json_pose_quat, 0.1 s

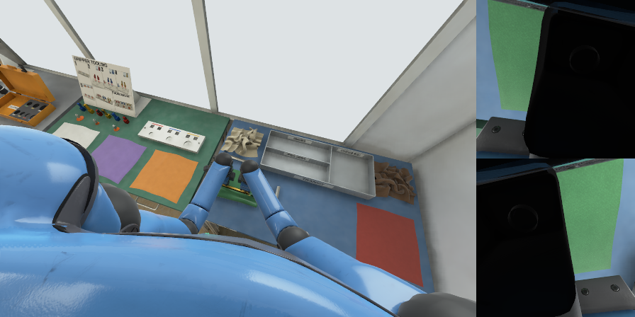R 435 76 18, 0 0 -100, 100 -3 0, 0. L 438 188 18, 0 0 -100, -100 3 0, 0. Base. Camera 95 20 896, 49 15 -86, 29 -96 0
{"right": {"position": [0.435, 0.076, 0.018], "rotation": [0.000, -0.717, -0.697, -0.001], "gripper": 0.000}, "left": {"position": [0.438, 0.188, 0.018], "rotation": [0.003, -0.698, 0.717, -0.001], "gripper": 0.000}, "base": [0.000, 0.000, 0.000]}

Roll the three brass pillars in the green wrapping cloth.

{"right": {"position": [0.430, 0.076, 0.018]}, "left": {"position": [0.432, 0.189, 0.018]}}
